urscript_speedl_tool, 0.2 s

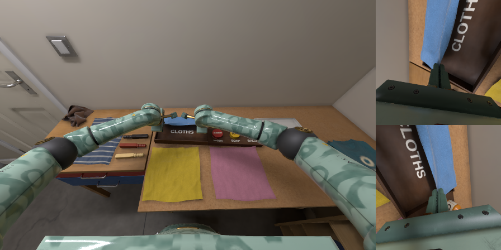R 69 520 460, 2 84 54, 3 -54 84, 2. L -141 521 470, 3 84 54, -4 54 -84, 2. Base. Head 0 49. Camera 592, 0 75 66, 100 0 0

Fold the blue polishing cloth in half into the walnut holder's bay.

speedl(in_tool([-0.001, -0.069, 0.001, 0.00, 0.00, 0.00]), a=5) # right
rq_move(248) # right
speedl(in_tool([0.001, 0.068, 0.002, -0.04, 0.00, 0.00]), a=5) # left
rq_move(248) # left
set_base([0.000, 0.000, 0.00])
set_head([0.00, 0.00])
